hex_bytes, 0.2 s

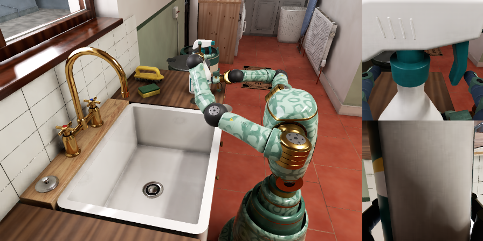R 95 562 1146, -95 26 16, -17 0 -99, 50, tips 0 -31 96, 0 30 97. L 102 415 1140, 28 14 95, 96 0 -28, 78, tips 0 45 96, 0 -44 97. Camera 1523, 0 57 82, 100 0 0

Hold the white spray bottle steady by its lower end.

8008008008008008009368008008008008008008008008008008008000F9800800800800800800
